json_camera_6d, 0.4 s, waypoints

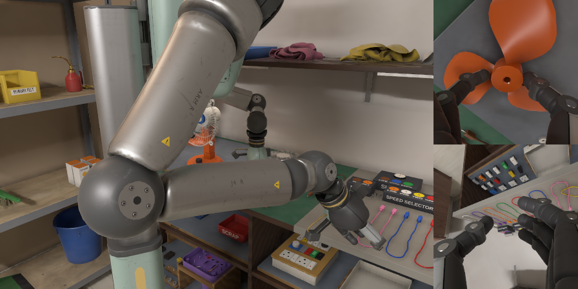R 323 200 715, 62 65 44, -34 -29 89, 29, tips 0 -24 145, 23 23 147, 0 22 147, -23 23 147. L 152 141 1293, 2 95 31, -15 -31 94, 39, tips 0 29 145, 23 -101 131, 0 -28 146, -23 -103 129. Base. Camera 1369, -2 -95 -31
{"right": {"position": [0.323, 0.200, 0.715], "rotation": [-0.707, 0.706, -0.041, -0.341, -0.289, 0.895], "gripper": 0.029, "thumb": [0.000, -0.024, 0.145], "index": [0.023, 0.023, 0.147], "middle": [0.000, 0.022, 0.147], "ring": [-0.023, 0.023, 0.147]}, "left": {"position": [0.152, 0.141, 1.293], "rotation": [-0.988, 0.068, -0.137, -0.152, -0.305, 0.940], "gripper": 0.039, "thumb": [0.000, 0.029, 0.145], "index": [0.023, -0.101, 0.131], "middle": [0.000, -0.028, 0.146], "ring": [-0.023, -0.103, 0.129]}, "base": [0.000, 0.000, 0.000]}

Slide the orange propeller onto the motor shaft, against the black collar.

{"right": {"position": [0.323, 0.200, 0.715], "rotation": [-0.707, 0.706, -0.042, -0.341, -0.288, 0.895], "gripper": 0.030, "thumb": [0.000, -0.024, 0.145], "index": [0.023, 0.023, 0.147], "middle": [0.000, 0.022, 0.146], "ring": [-0.023, 0.023, 0.146]}, "left": {"position": [0.152, 0.142, 1.294], "rotation": [-0.988, 0.068, -0.139, -0.153, -0.308, 0.939], "gripper": 0.018, "thumb": [0.000, 0.006, 0.137], "index": [0.023, -0.091, 0.139], "middle": [0.000, 0.004, 0.134], "ring": [-0.023, -0.093, 0.137]}, "base": [0.000, 0.000, 0.000]}
